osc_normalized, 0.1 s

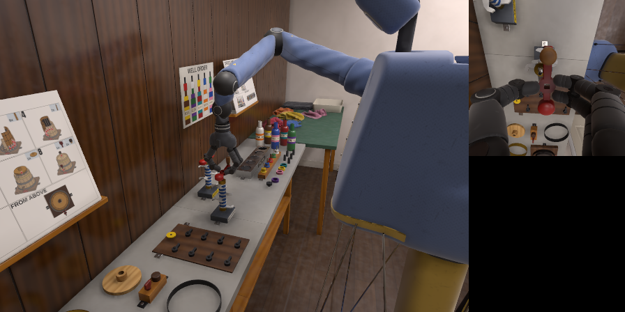R 631 24 227, 0 0 -100, -98 -17 0, 21, tips 0 -24 159, 15 19 161, -15 20 161. Base. Camera 10 971 736, 48 -80 -36, -86 -51 -1

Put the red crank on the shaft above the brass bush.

[0.040, -0.026, 0.000, 0.014, 0.001, -0.028, 0.91, 0.000, 0.000, 0.000, 0.000, 0.000, 0.000, 0.000, 0.000, 0.000, 0.000, 0.000, 0.000]
